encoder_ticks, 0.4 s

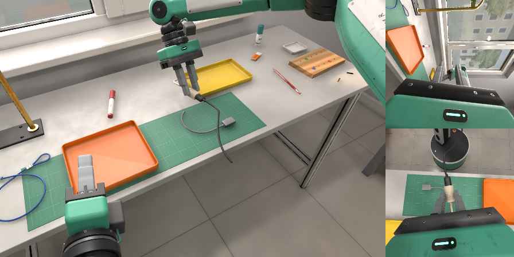R joints -48 114 27 70 136 -100 31, 492 -595 152, -35 43 -83, 66 74 11, 23. L joints 70 10 -76 97 17 -25 -49, 609 -243 242, 46 -89 -5, -16 -14 98, 28. Torso joints 556. Camera 403 -27 588, 10 -69 -72, -99 -14 -1
1507,3343,2360,2845,3591,906,2396,23,2845,2163,1185,3157,2240,1762,1491,28,556

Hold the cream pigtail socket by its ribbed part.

1516,3342,2330,2862,3480,885,2206,0,2844,2163,1185,3157,2239,1762,1491,28,557
